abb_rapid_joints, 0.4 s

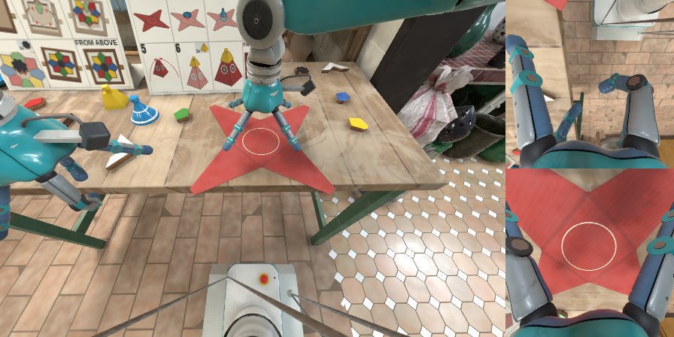R joints 67 13 -80 65 71 -75 -68, 458 -19 858, 0 0 -100, -71 71 0, 126, tips 0 -104 101, 104 0 100, 0 104 100, -104 0 100. L joints 38 60 -65 136 -123 89 -54, 267 242 917, 0 1 -100, -70 -72 0, 36, tips 0 25 111, 95 0 110, 0 -25 111, -95 0 110. Torso joints 556. Base. Head 0 55. Camera 148 0 1139, 57 0 -82, 0 -100 0
T_ROB_R: MoveAbsJ [66.8,12.6,-79.7,65.3,70.6,-74.7,-68.1], vmax, fine, tool0;
T_ROB_R: g_MoveTo 126.1;
T_ROB_R: Set_thumb [0.0,-103.6,100.8];
T_ROB_R: Set_index [104.0,0.0,100.3];
T_ROB_R: Set_middle [0.0,104.0,100.3];
T_ROB_R: Set_ring [-104.0,0.0,100.3];
T_ROB_L: MoveAbsJ [38.2,59.6,-65.1,136.0,-122.9,89.0,-53.5], vmax, fine, tool0;
T_ROB_L: g_MoveTo 36.2;
T_ROB_L: Set_thumb [0.0,25.0,111.5];
T_ROB_L: Set_index [94.5,0.0,110.1];
T_ROB_L: Set_middle [0.0,-24.6,111.1];
T_ROB_L: Set_ring [-94.6,0.0,110.1];
Set_torso [556.3];
Set_base [0.0,0.0,0.0];
Set_head [-0.1,54.9];

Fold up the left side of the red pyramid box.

T_ROB_R: MoveAbsJ [63.5,8.8,-81.2,57.5,68.6,-70.4,-71.5], vmax, fine, tool0;
T_ROB_R: Set_thumb [0.0,-104.6,99.4];
T_ROB_R: Set_index [105.4,0.0,99.1];
T_ROB_R: Set_middle [0.0,105.4,99.1];
T_ROB_R: Set_ring [-105.4,0.0,99.1];
T_ROB_L: g_MoveTo 36.4;
T_ROB_L: Set_index [96.7,0.0,108.0];
T_ROB_L: Set_middle [0.0,-24.9,111.5];
T_ROB_L: Set_ring [-96.7,0.0,108.0];
Set_base [-0.2,0.0,0.0];
Set_head [-0.2,54.9];
